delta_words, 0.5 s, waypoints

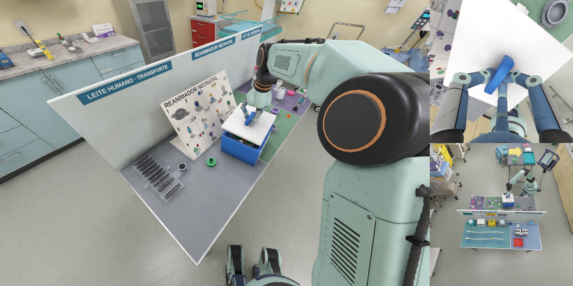R 163 410 490, -3 100 8, 85 7 -52, 11, tips 0 -21 146, 6 7 142, -7 7 143. Base. Head 5 50. Camera 600, 0 76 65, 100 0 0

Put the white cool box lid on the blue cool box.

R right 4 down 28 near 8 tipaway 1 ccw 1 tipleft 2 close 11t500522488i497485494m502486495 B500500500
